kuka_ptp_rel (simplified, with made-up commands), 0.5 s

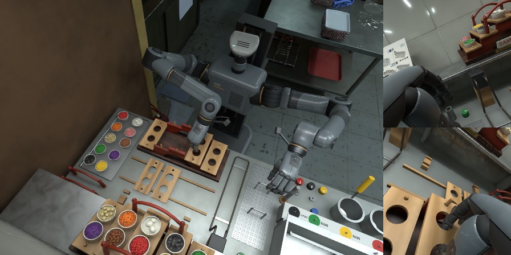R joints 117 56 -86 126 85 -84 106, 486 9 890, -3 2 -100, 98 -18 -3, 9, tips 16 29 123, 25 64 125, 6 45 67, -13 41 60. L joints 125 118 -100 109 -87 50 -145, 551 346 1021, 44 -19 -88, -89 -21 -41, 36, tips 17 -20 124, 26 -73 125, 6 -73 125, -15 -73 121. Torso joints 389. Base. Camera 980 220 1869, -49 -25 -84, -49 87 3

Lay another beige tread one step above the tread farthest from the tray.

R: PTP_REL {A1 -0.35, A2 -0.07, A3 -0.26, A4 0.29, A5 -0.55, A6 0.19, A7 0.37}
R: GRIP(14.0)
R: SET_thumb({thumb_x -1.2, thumb_y -10.0, thumb_z 1.2})
R: SET_index({index_x 0.1, index_y 9.1, index_z 1.6})
L: GRIP(36.3)
